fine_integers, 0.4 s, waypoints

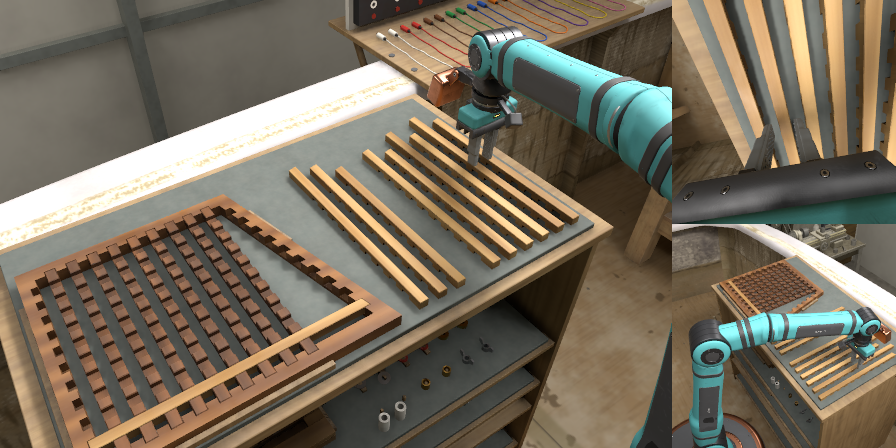R 718 -19 55, 0 0 -100, -24 97 0, 28. Camera -143 564 788, 70 -22 -67, -32 -95 -2
71754,-1939,5507,3876,-31161,65,2821

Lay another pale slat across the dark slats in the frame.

71780,-1926,3462,3876,-31159,60,2821
